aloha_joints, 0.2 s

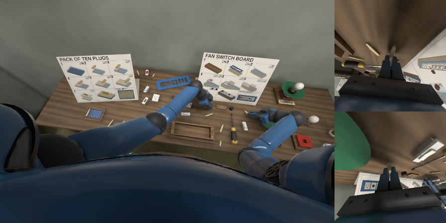R joints 49 20 77 36 -95 -86, 494 -490 39, 45 38 -81, -65 76 0, 8. L joints -35 35 50 34 -69 -68, 524 -234 36, -5 -59 -80, 100 -9 0, 8. Torso joints 685. Base. Camera 93 5 789, 43 5 -90, 11 -99 0
[-0.607, 0.619, 0.881, 0.588, -1.212, -1.189, 0.09, 0.853, 0.341, 1.350, 0.632, -1.659, -1.497, 0.09, 0.685, 0.000, 0.000, 0.000]

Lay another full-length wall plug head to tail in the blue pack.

[-0.584, 0.512, 1.143, 0.540, -1.304, -1.032, 0.08, 0.799, 0.225, 1.601, 0.617, -1.658, -1.261, 0.08, 0.685, 0.000, 0.000, 0.000]
